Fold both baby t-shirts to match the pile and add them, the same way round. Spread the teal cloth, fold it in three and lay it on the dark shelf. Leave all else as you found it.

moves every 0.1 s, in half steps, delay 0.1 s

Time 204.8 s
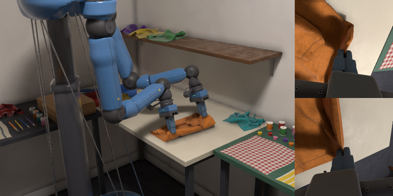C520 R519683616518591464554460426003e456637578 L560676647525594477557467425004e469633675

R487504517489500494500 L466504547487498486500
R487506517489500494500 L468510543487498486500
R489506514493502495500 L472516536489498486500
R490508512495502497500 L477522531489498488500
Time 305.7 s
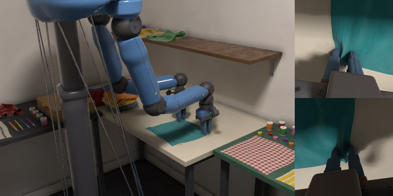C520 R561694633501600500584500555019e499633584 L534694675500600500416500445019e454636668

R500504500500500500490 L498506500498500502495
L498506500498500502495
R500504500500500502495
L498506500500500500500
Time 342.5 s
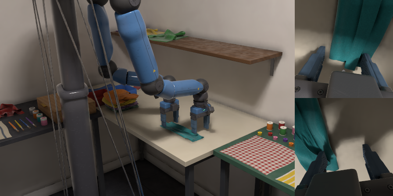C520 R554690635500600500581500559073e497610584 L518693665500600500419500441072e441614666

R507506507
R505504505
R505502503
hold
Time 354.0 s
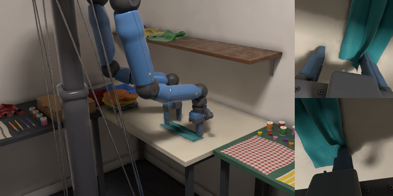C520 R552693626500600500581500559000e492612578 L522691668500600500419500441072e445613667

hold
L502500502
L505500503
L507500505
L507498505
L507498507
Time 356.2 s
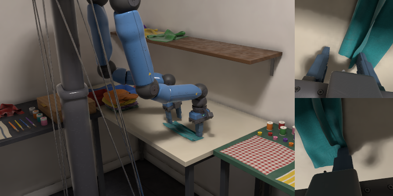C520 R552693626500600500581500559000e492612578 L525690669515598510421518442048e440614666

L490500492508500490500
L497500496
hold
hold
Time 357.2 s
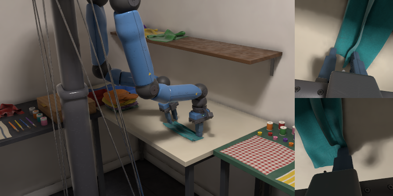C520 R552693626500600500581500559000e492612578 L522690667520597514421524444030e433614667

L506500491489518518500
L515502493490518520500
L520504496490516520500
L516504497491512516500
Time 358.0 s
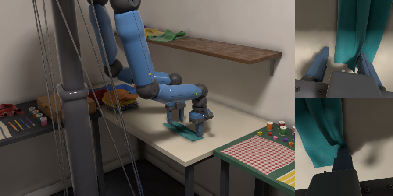C520 R552693626499600500581500559000e492612578 L526691665500600500409500459058e448613666

L500498498505500493466
L500496498508500486500
L491496496507502484500
L484496493507500484500
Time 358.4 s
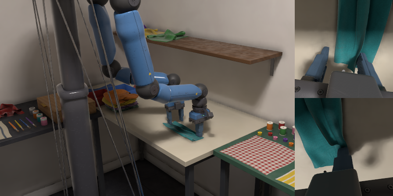C520 R552693626499600500581500559000e492612578 L526691665505600503409506459052e445613666

L482500493506500487500
L484502493504500491500
L491500496503500495500
L498500498
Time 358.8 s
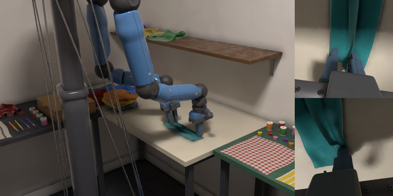C520 R552693626500600500581500559000e492612578 L522690663514599507410516460024e436614666

hold
hold
L498500500500500500476
L498500498
L495502497
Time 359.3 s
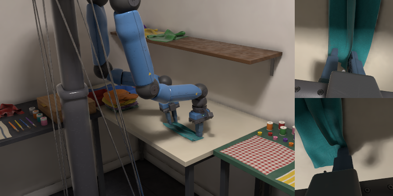C520 R552693626500600500581500559000e492612578 L522690663516598508410518460024e435614667

L491502496
L489502496
L493502497
L498500498
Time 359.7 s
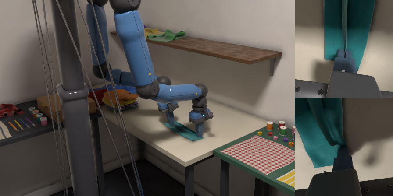C520 R552693626500600500581500559000e492612578 L520691662516598508410518460002e433614667

hold
hold
L500494500497500505500
L502490500495500507500
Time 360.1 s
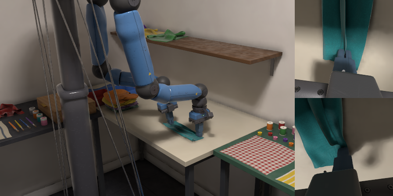C520 R552693626500600500581500559000e492612578 L519691662515599507410517460002e433614667

L504486501494500511500
L503484504493500516500
L505484503493500518500
L507486505492500520500
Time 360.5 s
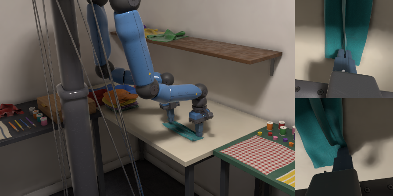C520 R552693626500600500581500559000e492612578 L520688662506600502409506459002e437614666

L509488504492500520500
L509490504492500520500
L509492504493500516500
L507494505494500511500
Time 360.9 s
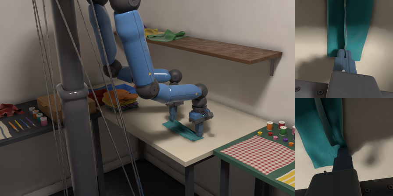C520 R552693626500600500581500559000e492612578 L522685663491600496409490459002e447613666

L503496504497500507500
hold
hold
hold
L504504501498500502500
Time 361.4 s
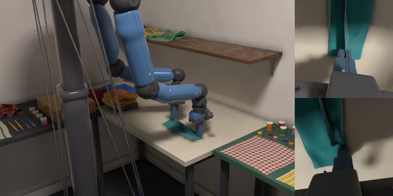C520 R552693626500600500581500559000e492612578 L523684664487599494410486460002e451613667

L509508502497500507500
L511512504498500509500
L511514506497500507500
L509514504
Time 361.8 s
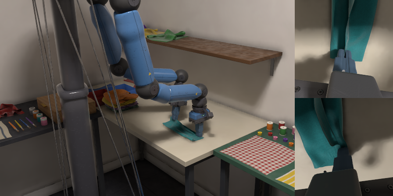C520 R552693626500600500581500559000e492612578 L524687665482598493410481460002e456612667

L507514503501500496500
L505516503503500493500
L502516502503500493500
L502514502503500495500
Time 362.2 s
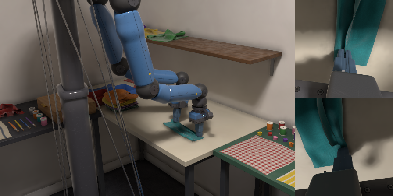C520 R552693626500600500581500559000e492612578 L526690665485599493410484460002e458611667

L502510502501500496500
hold
hold
hold
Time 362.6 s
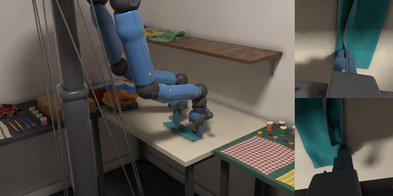C520 R552693626500600500581500559000e492612578 L526692665488599494410486460002e457611667

R500494500500500500540 L500500500505500493538
R500486500500500500540 L502500502508500486500
R500478500500500498540 L509500504506500487500
R500474500500500498540 L516500507506500487500
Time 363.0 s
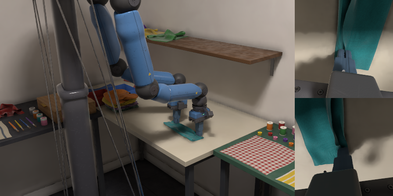C520 R552691626500600500581500559000e492612578 L527692666494600497409493459002e454612667

R496476503500500500540 L522502510504500491500
R494482503500500502540 L522502510503500495500
R491486506500500500532 L516504507
R489486508500500500500 L507504503
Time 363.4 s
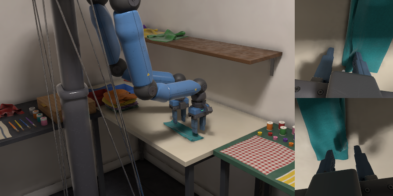C520 R551687627500600500581500559048e490612577 L531692668500600500409500459040e454612667

R489490506 L500504502
R491492504 L498506500
hold
hold
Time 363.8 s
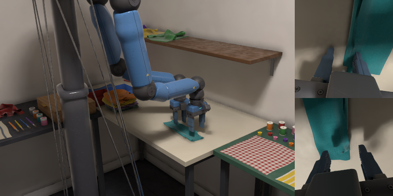C520 R549685628500600500581500559058e489612577 L532693668500600500409500459040e455612667

hold
hold
hold
R503502516500502500500
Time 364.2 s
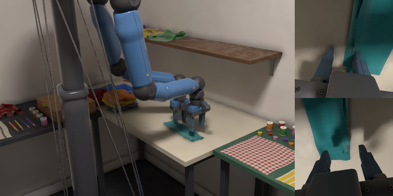C520 R549685628500600500581500559058e489612577 L532693668500600500409500459040e455612667

R506504531500504500500
R511508545500506500500
R512512551500508500500
R511512547500506500500
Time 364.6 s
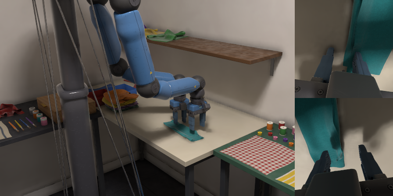C520 R551686635500600500583500556058e493611581 L531693668500600500409500459040e455612667

R507514535500504500500
R503518518
R501520504
R500518500
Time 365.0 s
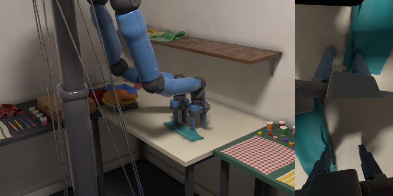C520 R552690642500600500584500554058e498609587 L532693668500600500409500459040e455612667

R500514498
R503508495
R504508489
R509504484
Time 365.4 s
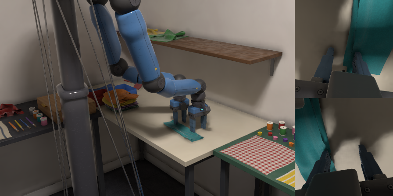C520 R553693641500600500584500554058e499608588 L531693668500600500409500459040e455612667

R514500477
R515498475
R515500473
R517500472
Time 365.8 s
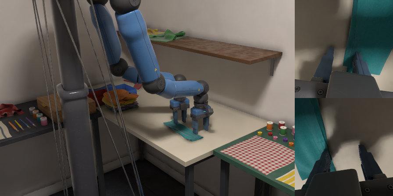C520 R555693636500600500584500554058e499609586 L532693668500600500409500459040e455612667

R516500477
R511500484
R506500489
hold
